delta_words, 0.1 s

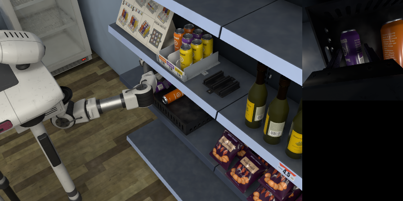R -57 1222 1462, 33 94 12, 55 -9 -83, 68. Base. Camera 1259, -7 68 73, 99 11 0

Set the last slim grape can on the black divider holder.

R right 1 down 5 near 1 tipaway 0 B500500500
